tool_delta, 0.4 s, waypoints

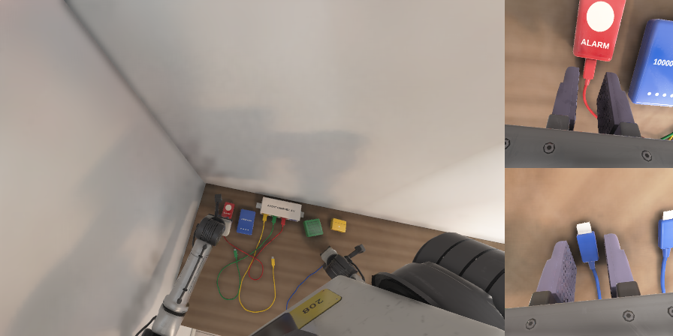R 321 878 -43, 21 96 19, 67 0 -75, 31. L -122 832 92, 7 95 29, 97 0 -24, 22. Base. Head -29 69. Camera 896, 0 93 36, 100 0 0

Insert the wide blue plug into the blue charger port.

R500500500500500498469 L500501500500499500500 B500500500 E501500
